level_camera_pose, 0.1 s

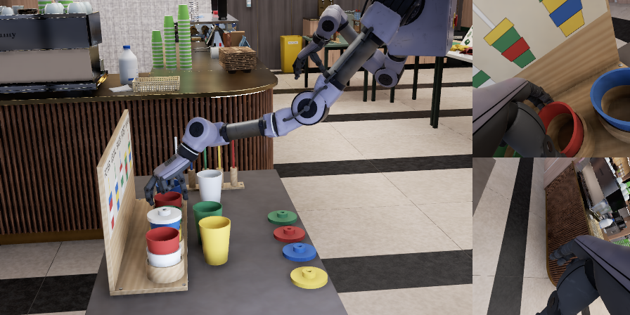R 279 335 2100, 23 95 21, -87 10 49, 96, tips 15 -12 123, 26 105 124, 5 106 125, -16 106 122, -40 102 103. L -213 592 1504, 0 100 0, 97 0 26, 85, tips 14 4 125, 25 -97 126, 5 -96 125, -12 -43 56, -28 -40 52. Base. Camera 670, -1 30 95, 100 2 0
R570584775523595521413510549096t500500500i500500500m500500500r500500500l500500500 L447648626500600500597500526085t500500500i500500500m500500500r500500500l500500500 B500500500

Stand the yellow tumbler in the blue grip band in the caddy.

L447648626500600500597500526092t500503500i501497500m500495500r500501504l501502506
